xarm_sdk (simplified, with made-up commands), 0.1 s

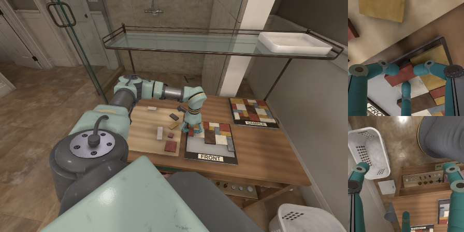R 367 -264 235, 0 0 -100, 0 100 0, 142, tips 0 -82 147, 71 41 147, -71 41 147. L 468 334 28, -1 -1 -100, 77 64 -1, 31, tips 0 24 132, 20 -11 133, -21 -12 133. Base. Head 47 46. Camera 80 59 622, 47 51 -72, 73 -68 0
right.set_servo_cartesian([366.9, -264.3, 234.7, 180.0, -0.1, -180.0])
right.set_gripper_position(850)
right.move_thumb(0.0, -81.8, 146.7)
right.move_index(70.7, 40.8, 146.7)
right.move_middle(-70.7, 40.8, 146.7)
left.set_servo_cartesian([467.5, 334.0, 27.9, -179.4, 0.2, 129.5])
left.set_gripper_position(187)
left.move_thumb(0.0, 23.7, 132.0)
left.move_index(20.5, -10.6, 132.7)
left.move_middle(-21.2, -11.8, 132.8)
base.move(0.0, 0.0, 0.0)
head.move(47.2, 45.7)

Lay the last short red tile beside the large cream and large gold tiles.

right.set_servo_cartesian([366.7, -264.1, 234.8, 179.9, -0.1, -180.0])
left.set_servo_cartesian([466.3, 336.3, 24.5, -179.5, 0.3, 129.5])
left.set_gripper_position(100)
left.move_thumb(0.0, 21.2, 130.7)
left.move_index(14.6, -8.4, 129.6)
left.move_middle(-15.1, -9.1, 129.2)
